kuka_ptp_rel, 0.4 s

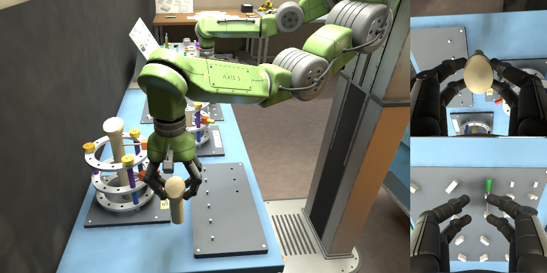R joints 16 -35 85 38 33 -106 -74, 430 -297 66, 0 -1 -100, -3 100 -1, 24, tips 18 -20 147, 18 20 146, -18 21 146, -18 -20 146. L joints 23 19 29 57 49 -134 -158, 554 399 137, 0 0 -100, 100 -7 0, 31, tips 19 23 146, 18 -24 146, -18 -23 146, -18 24 146. Torso joints 815. Base. Camera 523 857 564, -6 -84 -54, -100 8 0

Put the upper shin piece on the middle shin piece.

R: PTP_REL {A1 -0.18, A2 1.12, A3 -1.98, A4 1.70, A5 0.57, A6 -1.32, A7 0.81}
R: GRIP(24.8)
L: PTP_REL {A1 -0.06, A2 0.27, A3 0.60, A4 -1.42, A5 -0.53, A6 0.73, A7 -0.45}
L: GRIP(16.6)
L: SET_thumb({thumb_x 0.1, thumb_y -1.2, thumb_z -0.1})
L: SET_index({index_x 0.0, index_y 1.1, index_z -0.1})
L: SET_middle({middle_x 0.0, middle_y 1.2, middle_z -1.1})
L: SET_ring({ring_x 0.0, ring_y -1.4, ring_z -1.1})
SET_torso({t1 -1.1})
